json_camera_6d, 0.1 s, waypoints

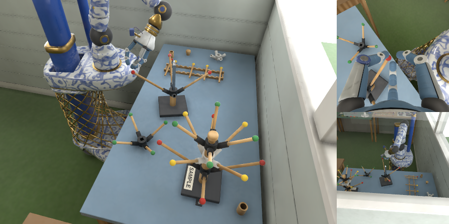R -154 -204 994, -53 82 21, -30 -42 86, 21, tips 0 -19 147, 15 9 146, -16 9 147. Base. Camera 819, 1 -70 -71
{"arm": {"position": [-0.154, -0.204, 0.994], "rotation": [-0.793, -0.390, -0.468, -0.301, -0.417, 0.857], "gripper": 0.021, "thumb": [0.000, -0.019, 0.147], "index": [0.015, 0.009, 0.146], "middle": [-0.016, 0.009, 0.147]}, "base": [0.000, 0.000, 0.000]}

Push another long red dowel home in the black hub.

{"arm": {"position": [-0.176, -0.190, 1.013], "rotation": [-0.794, -0.390, -0.466, -0.302, -0.412, 0.860], "gripper": 0.020, "thumb": [0.000, -0.018, 0.146], "index": [0.015, 0.008, 0.146], "middle": [-0.016, 0.009, 0.146]}, "base": [0.000, 0.000, 0.000]}
